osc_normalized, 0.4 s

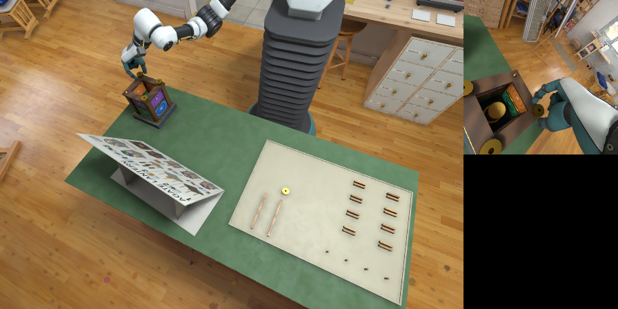R 495 -573 171, -3 0 -100, 37 -93 -1, 8, tips 1 31 125, 31 64 125, 7 44 69, -10 42 61, -22 41 55. Base. Camera 1055 46 823, -43 -19 -88, -33 94 -4

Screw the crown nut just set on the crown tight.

[0.000, 0.000, 0.000, 0.000, 0.000, 0.000, 1.00, 0.078, 0.054, -0.006, -0.043, -0.069, -0.018, 0.000, 0.000, 0.000, 0.000, 0.000, 0.000, 0.000, 0.000, 0.000, 0.000, 0.000, 0.000]
